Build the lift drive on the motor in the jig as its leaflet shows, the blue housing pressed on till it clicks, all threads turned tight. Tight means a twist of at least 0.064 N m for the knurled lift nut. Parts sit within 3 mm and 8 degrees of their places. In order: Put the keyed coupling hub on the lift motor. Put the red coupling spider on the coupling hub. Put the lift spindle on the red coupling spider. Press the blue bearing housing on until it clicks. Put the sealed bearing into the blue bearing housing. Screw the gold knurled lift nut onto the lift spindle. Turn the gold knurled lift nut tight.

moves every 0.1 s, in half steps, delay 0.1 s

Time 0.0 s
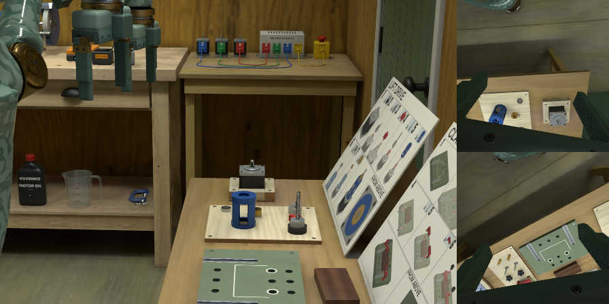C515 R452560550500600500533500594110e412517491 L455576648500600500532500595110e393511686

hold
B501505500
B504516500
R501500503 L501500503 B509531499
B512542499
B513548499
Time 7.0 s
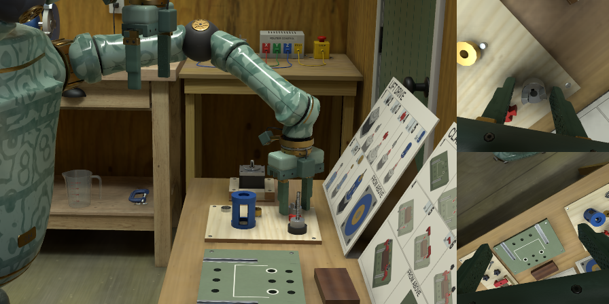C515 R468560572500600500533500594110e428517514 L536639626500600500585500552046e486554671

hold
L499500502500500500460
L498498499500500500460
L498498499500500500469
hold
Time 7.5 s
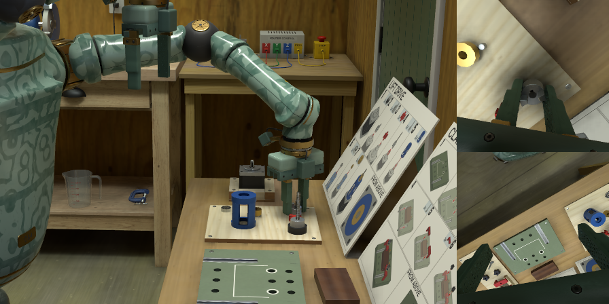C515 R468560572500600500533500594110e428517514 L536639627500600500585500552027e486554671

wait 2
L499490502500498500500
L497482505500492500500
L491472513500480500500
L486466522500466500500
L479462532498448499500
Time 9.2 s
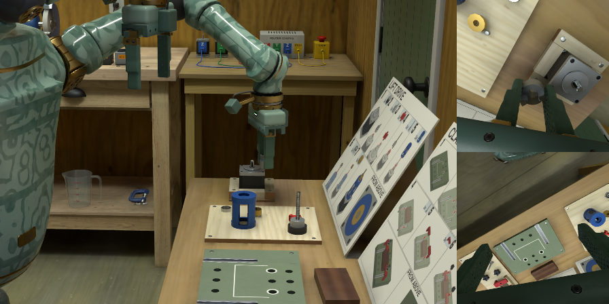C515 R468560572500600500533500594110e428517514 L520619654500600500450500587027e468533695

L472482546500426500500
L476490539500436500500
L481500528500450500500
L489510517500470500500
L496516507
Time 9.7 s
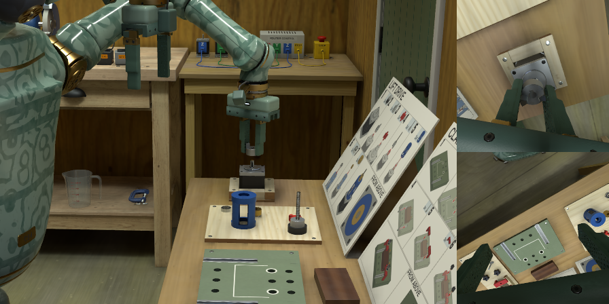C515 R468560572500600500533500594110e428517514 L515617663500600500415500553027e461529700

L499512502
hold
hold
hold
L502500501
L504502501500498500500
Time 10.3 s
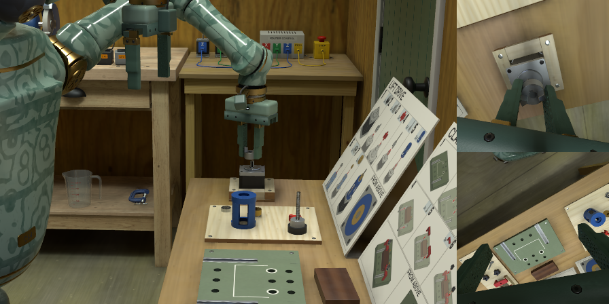C515 R468560572500600500533500594110e428517514 L514619663500600500414500551027e462529700

L506504502
L503504499
L500506500
L498508499
L500508500
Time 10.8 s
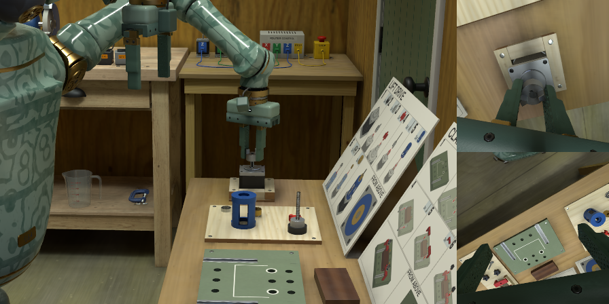C515 R468560572500600500533500594110e428517514 L515621663500600500414500550027e463530699

L500508500
L499508502
L497508501
L498506499
L500506500
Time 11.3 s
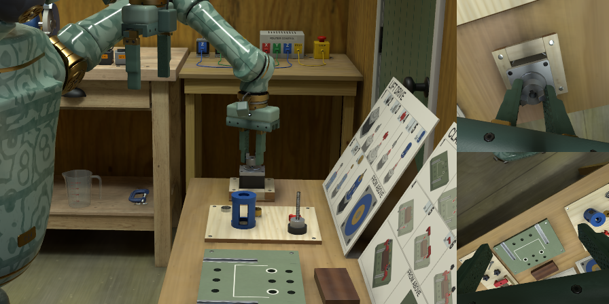C515 R468560572500600500533500594110e428517514 L515623663500600500414500550027e463531699

L500508500
L499508502
L500498500
hold
hold
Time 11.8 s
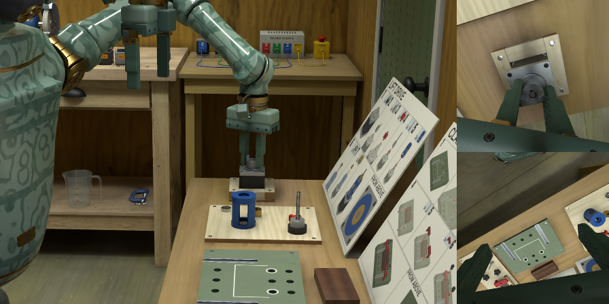C515 R468560572500600500533500594110e428517514 L515624663500600500414500550027e464531699

hold
hold
hold
L497500501500500500513
hold
hold
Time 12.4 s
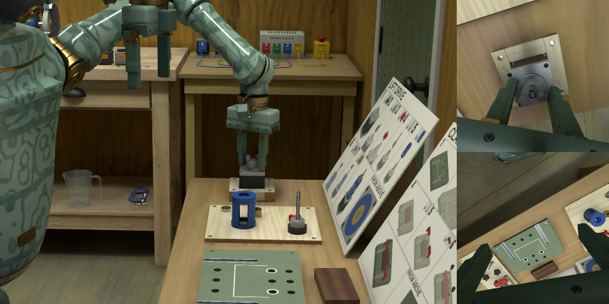C515 R468560572500600500533500594110e428517514 L515624663500600500414500550040e464531699

L500498500
hold
L500490500
L498478499
L499458497
L500440493501502498500
L507426478501510498500
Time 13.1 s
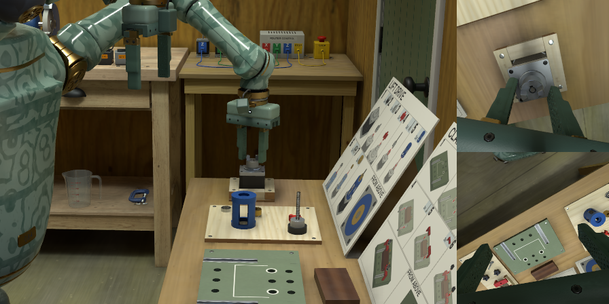C515 R468560573500600500533500594110e428517514 L516616663500600500414500551040e461528699

L515424459500520500500
L526462436502534501500e529502467
L534510419502544501503e556534458
L539540413502548501500e565546449
L539548408500548500500e566558448
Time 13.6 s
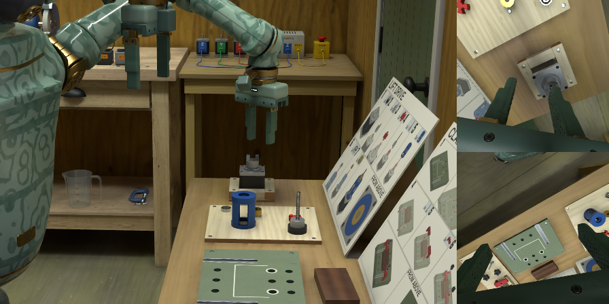C515 R468560573500600500533500594110e428517514 L523611646500600501434499575043e470530689

L536548409500548500500e560562446
L535548411498548499500e554556437
L537548412498546499500
L536546416500544500500
L529544428500538500500e530550436
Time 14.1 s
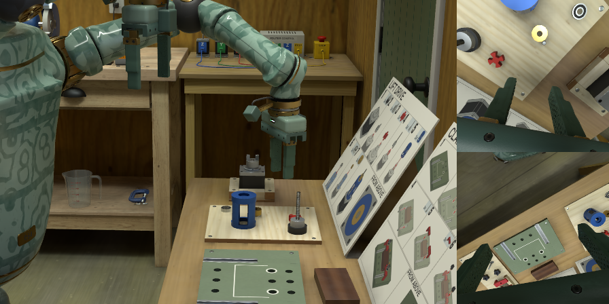C515 R468560572500600500533500594110e428516514 L532623623499600501469499595043e483543671

L520540444498530499500e527570463
L514532468499518497500e516560487
L507524486499508497500e507538497
Le503516499
L498504499
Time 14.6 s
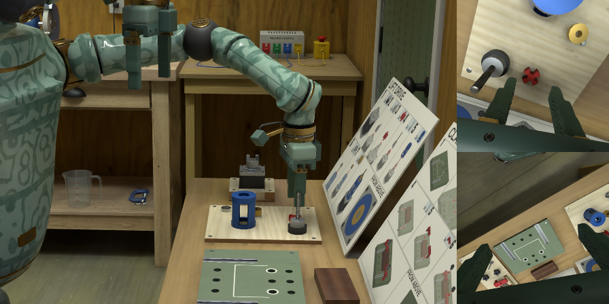C515 R468560572500600500533500594110e428517514 L535630615500600501484500599043e487554666

hold
hold
hold
L500500500500502500500
hold
hold
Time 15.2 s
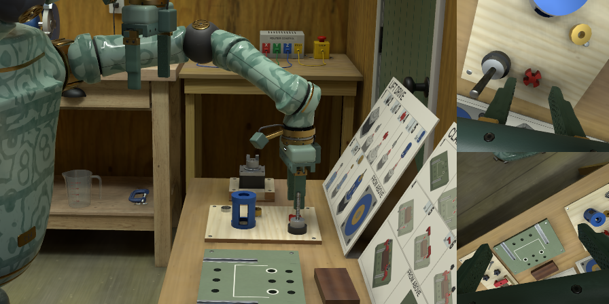C515 R468560572500600500533500594110e428517514 L535631615500600500484500599043e487554666

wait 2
L498498503
L497498508500498500500 B500500497
L497498515500496500500 B500500494
L497498522500496500500 B500500490
L496498531500494500500 B500500488
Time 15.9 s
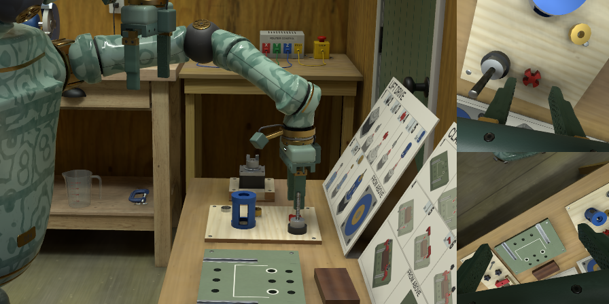C515 R467560571500600500535500594110e426517513 L535630615500600500484500599043e488554666

L495500537500494500500 B500500485
L494500542500494500500 B500500482
L493500546500492500500 B500500480
L494498549500490500500 B500500479
L494498553500490500500e488504547 B500500478
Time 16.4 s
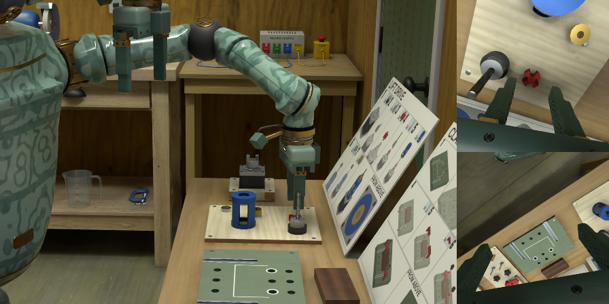C515 R465560564500600500542500591110e420517509 L535630615501600500484500599043e490553668

L494500553500492500500 B500500477
L494500553500492500500 B500500476
L494500553500490500500 B500500477
L493498551500490500500 B500500478
L494500549500492500500 B500500480
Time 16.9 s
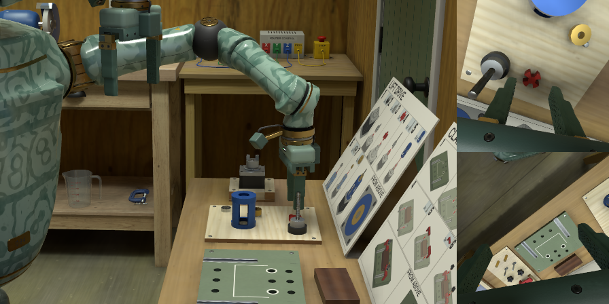C515 R462560557500600500548500588110e412517505 L535630615501600500484500599043e492553670

L496500543502494501500 B500500481
L496498536500494500500 B500500484
L496498528499494502500 B500500487
L496500524 B500500490
L498500518500498500500 B500500493
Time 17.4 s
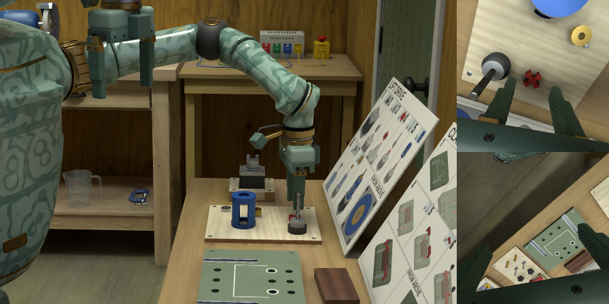C515 R459560551500600500553500585110e407517503 L535630615500600500484500599043e493553670

hold
L499498502
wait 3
L500506500500502500495
L500516500e503498492
L500530500499502502500e502496489
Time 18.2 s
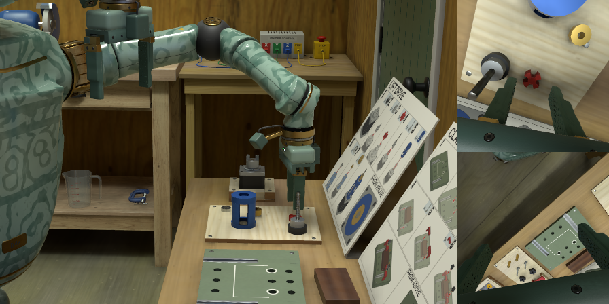C515 R459560551500600500553500585110e407517503 L535631615500600500485500599038e493553670

L500536500497504501500e505502489
L501534503e505502489
L501524503e504500491
L500508500e501496496
Le501502498
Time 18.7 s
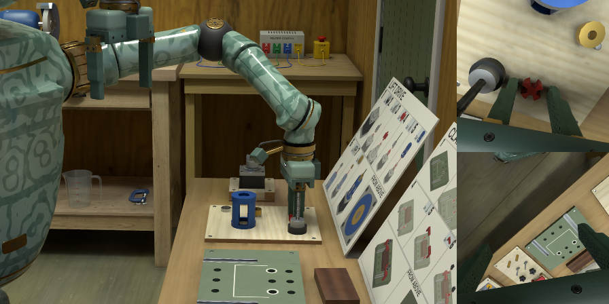C515 R459560551500600500553500585110e407517503 L536639615500600499487501599038e494553667

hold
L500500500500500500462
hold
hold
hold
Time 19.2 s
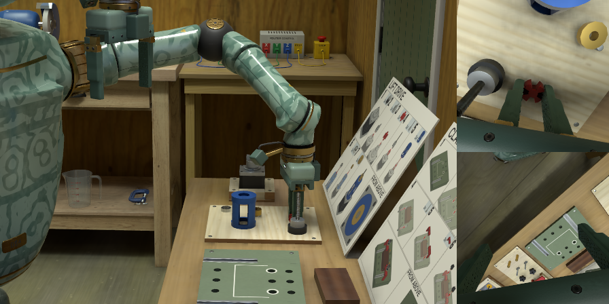C515 R459560551500600500553500585110e407517503 L535639615500600499487501599024e494553668

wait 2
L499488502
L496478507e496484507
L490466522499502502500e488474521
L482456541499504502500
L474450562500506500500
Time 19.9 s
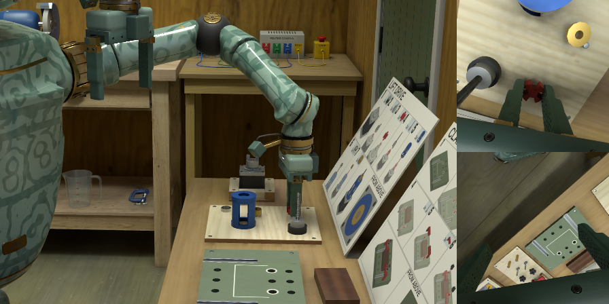C515 R459560551500600500553500585110e407517503 L533632621500600498489502599025e491549673

L465450578502508501500
L461452587501508503500
L459456591501508503500
L458458592501510503500
L459460591502510501500
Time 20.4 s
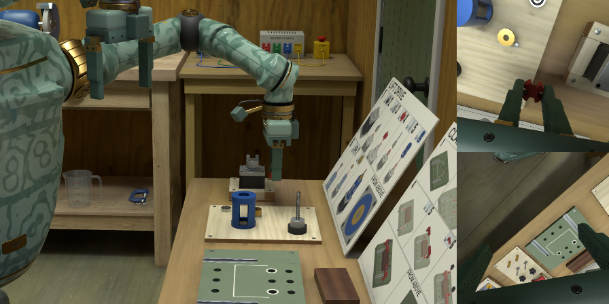C515 R459560551500600500553500585110e407517503 L525620642500600497496503600024e476554696

L463464586502510501500
L465468582503508502500e447590547
L470480574503508502500e453574531
L475492563502506501500e463552519
L485506538
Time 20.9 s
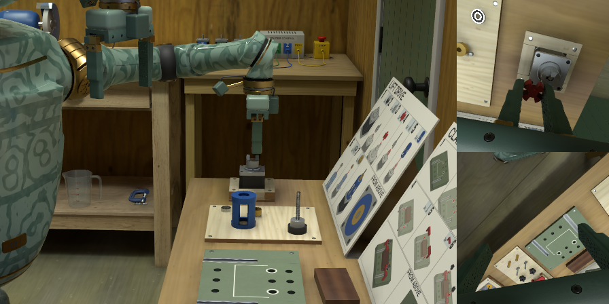C515 R459560551500600500553500585110e407517503 L516614662500600498503502600024e462575708

L493516514
L498512503
L499504502502500501500
hold
hold
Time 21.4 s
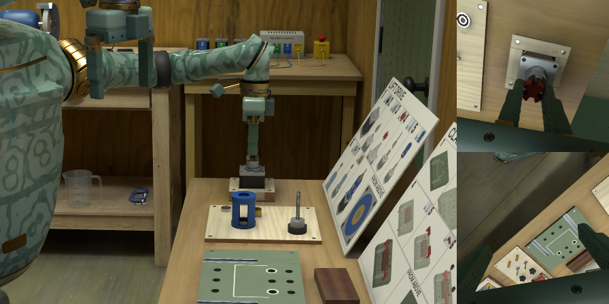C515 R459560551500600500553500585110e407517503 L516616664499600499503501600024e461577708

hold
L499502502
L499504504500498500500
L500504507
L500504507500498500500
L499504504
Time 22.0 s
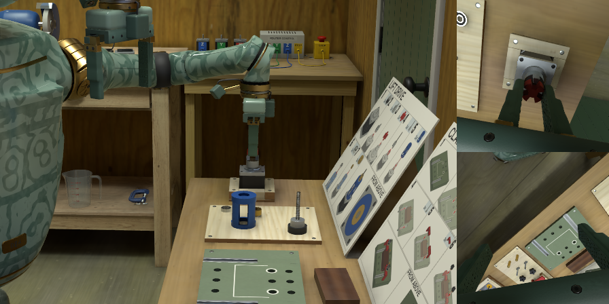C515 R459560551500600500553500585110e407517503 L516617665499600499502501600024e460578709

L499506502
L500508500
L500508500
L500508500
L499508502
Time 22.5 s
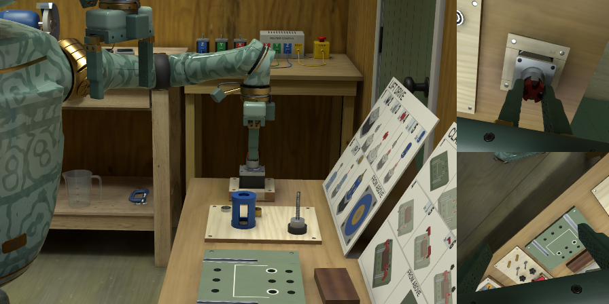C515 R459560551500600500553500585110e407517503 L516619665499600499502501600024e460579709

L497510501
L498510499
L500508500
L500500500
hold
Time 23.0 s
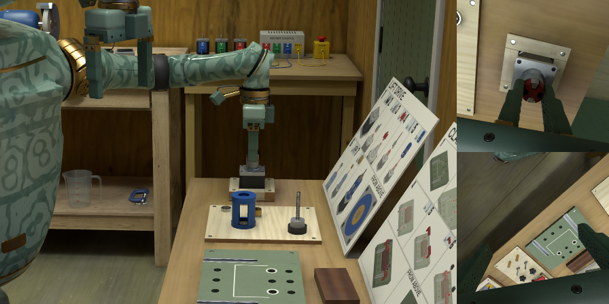C515 R459560551500600500553500585110e407517503 L516620665499600499502501600024e460579709

hold
hold
hold
hold
L499500502500500500514
hold
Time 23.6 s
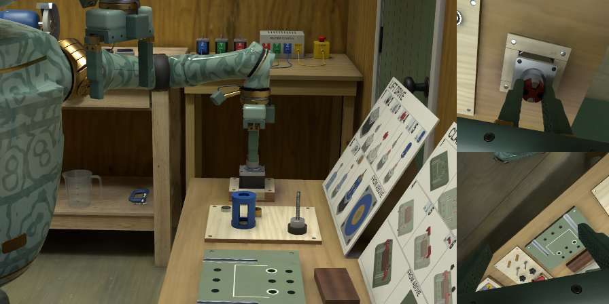C515 R459560551500600500553500585110e407517503 L516620665499600499502501600038e460579709

hold
hold
L498494499
L498486499
L502472494
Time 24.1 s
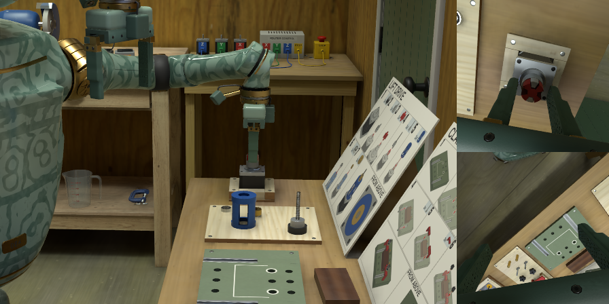C515 R459560551500600500553500585110e407517503 L516619665499600499502501600038e460579709

L505456482
L513452463
L520466434
L526482414500498500500
L530494404
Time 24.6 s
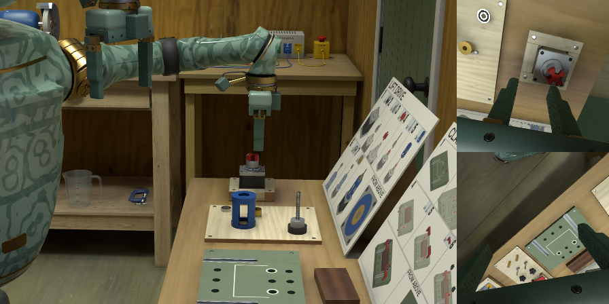C515 R459560551500600500553500585110e407517503 L520611652499600499502501600038e469563703

L532502401499500497492
L532504401e558430423
L531504398e555446417
L531504398e551458412
L530504400e545468410
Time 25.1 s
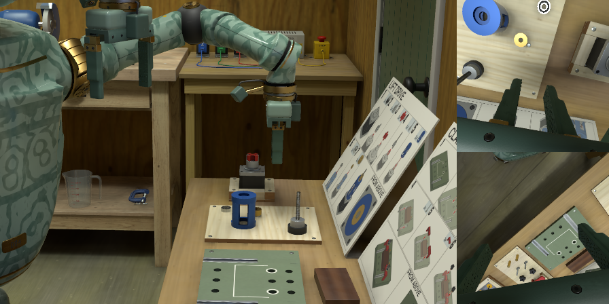C515 R459560551500600500553500585110e407517503 L528612626499600499502501600030e484545683

L531504398
L530506407
L526510421
L517512442
L510514466
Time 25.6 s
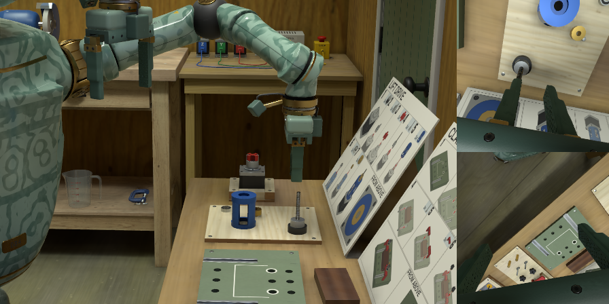C515 R459560551500600500553500585110e407517503 L535614604499600499502501600030e493541661

L504512486499500497500
hold
L500502500
hold
hold
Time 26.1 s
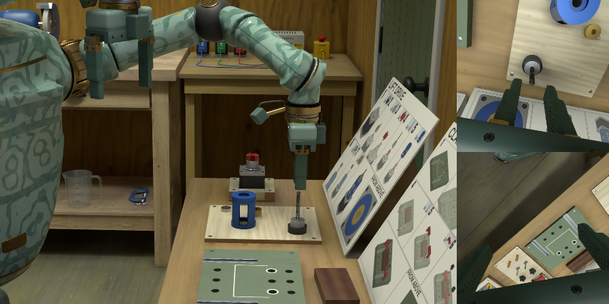C515 R459560551500600500553500585110e407517503 L536616602500600499502501600030e493542659

L499506502499500494500
L499516502499498487500
L498532499499498476500
L498546499499500466500e497510522
L500552500499500461500e501516517
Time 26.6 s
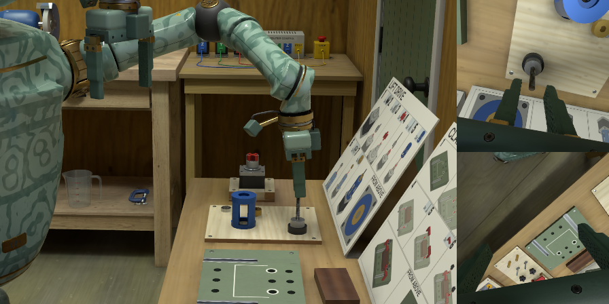C515 R459560551500600500553500585110e407517503 L535624602519598498502502600030e493543662

L500550500499500461500
L501536498498500470500
L501522498499500480500
L503510499
hold
